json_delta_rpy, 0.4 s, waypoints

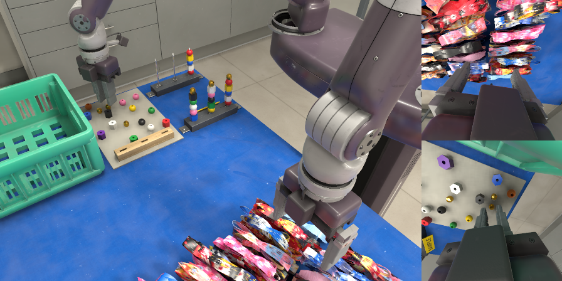R 474 -440 39, 0 0 -100, 50 -86 0, 22. L 373 179 107, 0 0 -100, 0 -100 0, 94. Base. Camera 650 329 566, -41 -61 -68, -83 56 0

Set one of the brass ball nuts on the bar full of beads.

{"right": {"position": {"x": 0.1, "y": -0.1, "z": -18.9}, "rotation": {"roll": 0.0, "pitch": -0.1, "yaw": 0.0}}, "left": {"position": {"x": -0.1, "y": -0.2, "z": 0.1}, "rotation": {"roll": 0.0, "pitch": -0.1, "yaw": 0.0}}}
